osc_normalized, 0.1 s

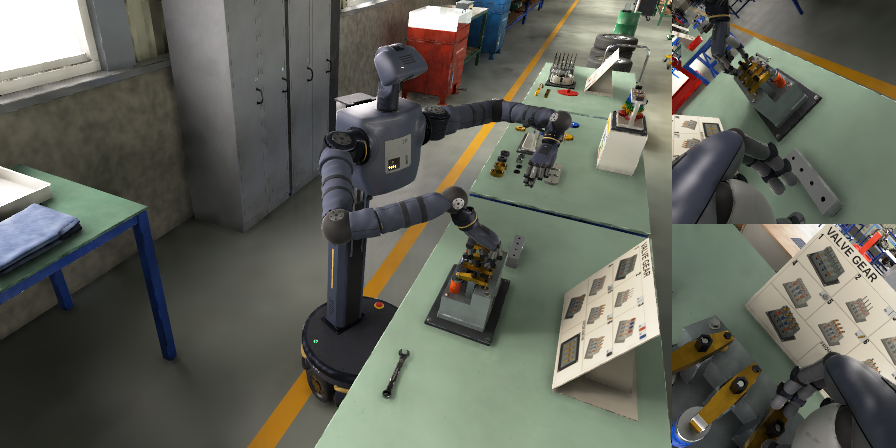R 557 -91 1027, 0 0 -100, 76 65 0, 27, tips 15 24 125, 24 67 125, 6 66 125, -10 40 66, -22 39 59. L 420 371 1088, 0 0 -100, -21 98 0, 23, tips 15 -27 124, 24 -66 125, 6 -66 125, -9 -40 66, -21 -39 59. Base. Camera 1140 -1125 1823, -65 55 -53, 63 77 3

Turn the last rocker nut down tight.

[-0.007, -0.004, -0.005, 0.000, 0.000, 0.000, 0.47, -0.008, 0.004, -0.006, 0.000, 0.000, 0.000, 0.000, 0.000, 0.000, 0.000, 0.000, 0.000, 0.000, 0.000, 0.000, 0.000, 0.000, 0.000, 0.000, 0.000, 0.000, 0.52, 0.000, 0.000, 0.000, 0.000, 0.000, 0.000, 0.000, 0.000, 0.000, 0.000, 0.000, 0.000, 0.000, 0.000, 0.000, 0.000, 0.000, 0.000]
